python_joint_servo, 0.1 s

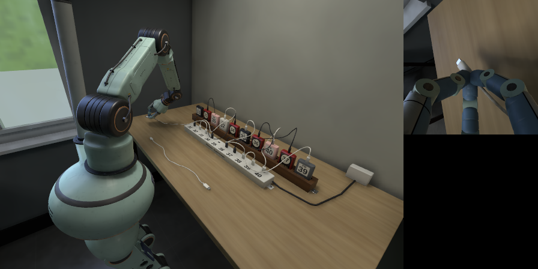R joints -38 49 93 59 51 46, 312 485 65, -42 57 -71, 42 -57 -71, 0, tips 0 -8 148, 6 3 147, -6 2 147. Torso joints 314. Base. Camera -100 -619 556, 53 71 -48, 81 -58 3
arm.servo_j([-0.670, 0.861, 1.622, 1.037, 0.890, 0.797])
arm.gripper.move(0.000)
arm.move_thumb(0.000, -0.008, 0.148)
arm.move_index(0.006, 0.003, 0.147)
arm.move_middle(-0.006, 0.002, 0.147)
torso.move(0.314)
base.move(0.000, 0.000, 0.000)

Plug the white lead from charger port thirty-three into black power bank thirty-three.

arm.servo_j([-0.669, 0.855, 1.618, 1.029, 0.903, 0.814])
arm.move_thumb(0.000, 0.000, 0.144)
arm.move_index(-0.002, -0.002, 0.142)
arm.move_middle(0.003, -0.002, 0.142)
